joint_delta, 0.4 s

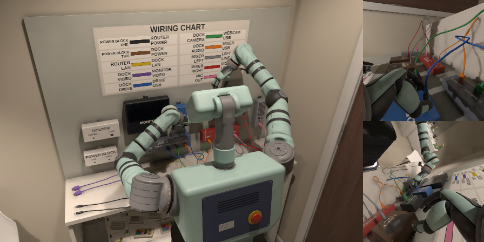R joints 107 60 -54 51 152 -120 -35, 614 -272 421, 33 -10 -94, -5 99 -13, 31, tips 13 17 105, 17 61 105, 4 61 105. L joints 76 23 -40 89 69 -74 -19, 611 -69 239, 71 -3 -70, 2 100 -2, 2, tips 14 -28 91, 15 -48 92, 6 -37 53. Torso joints 206. Base. Camera -510 346 921, 82 -30 -48, -34 -94 1

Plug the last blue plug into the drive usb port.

Rt500499499i500500500 L504497497489490504494498t503479486i505519484m500500500 B500500500
